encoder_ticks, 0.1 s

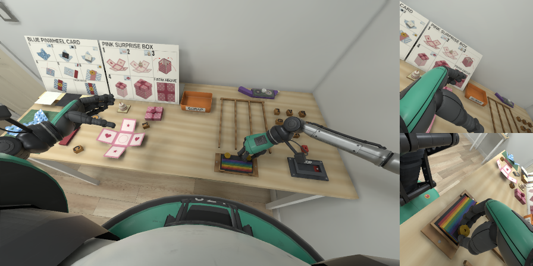R joints 48 58 -78 98 101 -55 -78, 351 -171 47, 0 -2 -100, -22 98 -2, 18, tips 14 31 124, 24 63 125, 7 65 125, -10 43 56, -22 42 51. L joints -32 14 43 130 91 -57 21, 349 321 285, 43 -84 -33, -90 -44 -4, 96, tips 15 12 123, 21 -106 124, 4 -106 125, -13 -107 122, -28 -104 102. Torso joints 372. Base. Camera 80 8 617, 55 7 -84, 12 -99 0
2589,2703,1162,3161,3198,1417,1162,18,14,31,124,24,63,125,7,65,125,-10,43,56,-22,42,51,1685,2202,2537,3530,3081,1403,2283,96,15,12,123,21,-106,124,4,-106,125,-13,-107,122,-28,-104,102,372,0,0,2048

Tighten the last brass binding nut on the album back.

2541,2782,1159,3263,3073,1620,1477,4,17,48,119,23,56,123,6,57,122,-11,43,56,-22,42,51,1685,2203,2536,3530,3079,1404,2285,96,15,12,123,21,-106,124,4,-106,125,-13,-107,122,-28,-104,102,372,0,0,2048
